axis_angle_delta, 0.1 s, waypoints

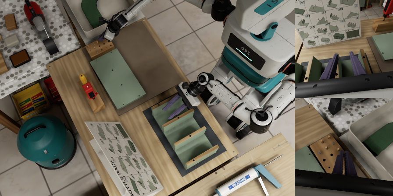R 504 -705 65, 32 -48 -82, -84 -55 0, 6. L 555 -72 159, 75 -16 -65, -21 -98 0, 40. Base. Camera 937 314 1628, -22 -32 -92, -75 66 -5

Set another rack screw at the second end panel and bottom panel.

right position: 0.0 0.0 0.1; rotation: 0.90 0.27 0.35 0.5; gripper: 0.0
left position: -0.1 3.4 0.1; rotation: -0.21 -0.98 -0.01 8.5; gripper: 4.4
base: -0.1 0.0 0.0
